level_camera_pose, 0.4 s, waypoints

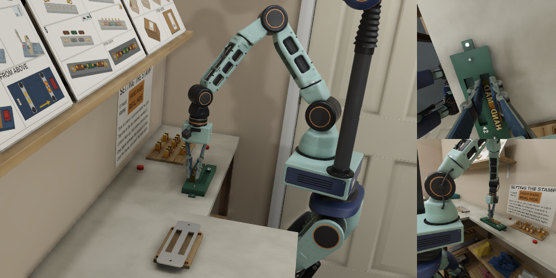R 25 795 1805, 0 100 -1, -98 1 19, 16. Base. Camera 1665, 3 35 94, 100 -10 0
R506699701500600499402501519016 B500500500

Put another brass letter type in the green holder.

R506698701500600499402501519030
